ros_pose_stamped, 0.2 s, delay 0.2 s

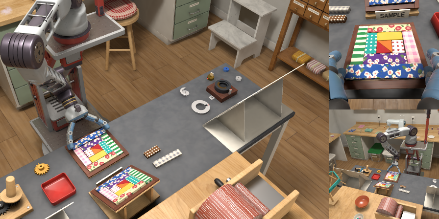R 486 -150 43, 80 2 -60, 1 -100 -2, 126, tips 18 -84 140, 18 84 140, -18 86 140, -18 -85 140. Base. Camera 1393 -540 1200, -53 46 -72, 62 78 5
pose: {position: {x: 0.4863, y: -0.1504, z: 0.0425}, orientation: {x: -0.895, y: -0.001, z: -0.447, w: 0.012}}
gripper: {position: 0.1261}
thumb: {thumb_x: 0.0184, thumb_y: -0.0841, thumb_z: 0.1403}
index: {index_x: 0.0184, index_y: 0.0837, index_z: 0.1403}
middle: {middle_x: -0.0184, middle_y: 0.0857, middle_z: 0.1398}
ring: {ring_x: -0.0184, ring_y: -0.0853, ring_z: 0.1398}
base: {forward: 0.0000, left: 0.0000, turn_left: 0.000}

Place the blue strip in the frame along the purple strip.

pose: {position: {x: 0.4855, y: -0.1512, z: 0.0377}, orientation: {x: -0.895, y: -0.007, z: -0.446, w: 0.000}}
thumb: {thumb_x: 0.0184, thumb_y: -0.0838, thumb_z: 0.1399}
index: {index_x: 0.0184, index_y: 0.0841, index_z: 0.1400}
middle: {middle_x: -0.0184, middle_y: 0.0723, middle_z: 0.1460}
ring: {ring_x: -0.0184, ring_y: -0.0727, ring_z: 0.1459}
base: {forward: 0.0000, left: -0.0001, turn_left: 0.000}
